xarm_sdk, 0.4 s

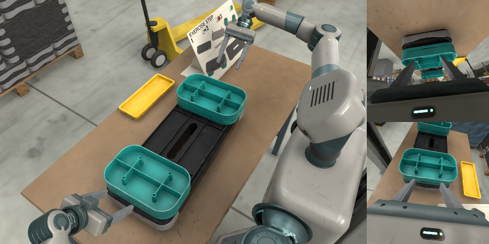R 506 -535 210, 1 71 -70, 100 -1 1, 83. L 514 245 213, 0 -71 -71, 100 -1 1, 89. Base. Camera 117 503 1064, 34 -56 -75, -86 -51 -1
right.set_servo_cartesian([506.0, -534.7, 210.2, 179.4, -45.5, 89.9])
right.set_gripper_position(550)
left.set_servo_cartesian([513.7, 245.3, 212.7, 179.5, 44.9, 89.0])
left.set_gripper_position(593)
base.move(0.0, 0.0, 0.0)

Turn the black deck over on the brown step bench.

right.set_servo_cartesian([507.6, -528.3, 141.8, 180.3, -60.8, 89.3])
right.set_gripper_position(850)
left.set_servo_cartesian([514.2, 240.8, 142.7, 179.8, 58.5, 89.3])
left.set_gripper_position(850)
base.move(-0.2, -0.1, 0.0)
